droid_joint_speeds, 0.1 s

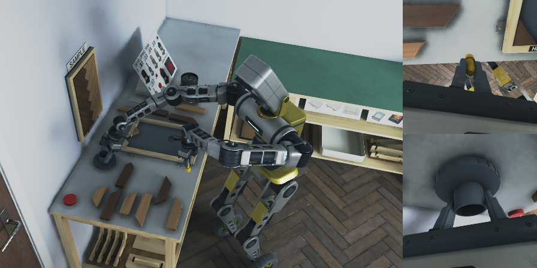R joints 79 42 -111 37 -67 37 -10, 646 -454 38, 50 0 -87, 0 100 0, 51. L joints 100 -16 -109 79 -76 70 -149, 343 -152 123, 0 0 -100, -87 -50 0, 15. Torso joints 428. Base. Camera 1041 905 1506, -43 -59 -68, -84 53 6

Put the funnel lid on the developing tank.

[0.56, 0.50, -0.24, 0.86, -0.36, 0.14, 0.43, 0.61, -0.01, -0.01, 0.00, -0.02, 0.00, 0.00, -0.01, 0.92, 0.000, 0.000, 0.000, 0.00]
